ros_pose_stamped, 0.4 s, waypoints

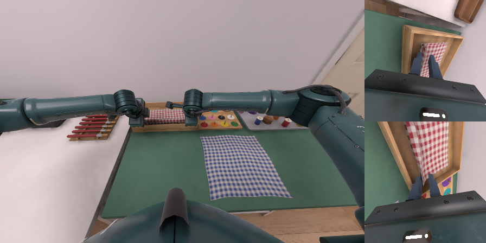R 563 -55 58, 58 -1 -82, 82 1 58, 18. L 566 160 59, 57 0 -82, 82 -1 57, 18. Base. Camera 113 -4 436, 75 -3 -66, -4 -100 0
right_pose: {position: {x: 0.5633, y: -0.0553, z: 0.0581}, orientation: {x: 0.672, y: 0.676, z: 0.211, w: 0.218}}
right_gripper: {position: 0.0180}
left_pose: {position: {x: 0.5660, y: 0.1601, z: 0.0586}, orientation: {x: 0.676, y: 0.673, z: 0.214, w: 0.211}}
left_gripper: {position: 0.0179}
base: {forward: 0.0000, left: 0.0000, turn_left: 0.000}

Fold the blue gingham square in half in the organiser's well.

right_pose: {position: {x: 0.5321, y: -0.0581, z: 0.0993}, orientation: {x: 0.672, y: 0.676, z: 0.209, w: 0.217}}
left_pose: {position: {x: 0.5358, y: 0.1579, z: 0.1008}, orientation: {x: 0.676, y: 0.673, z: 0.213, w: 0.210}}
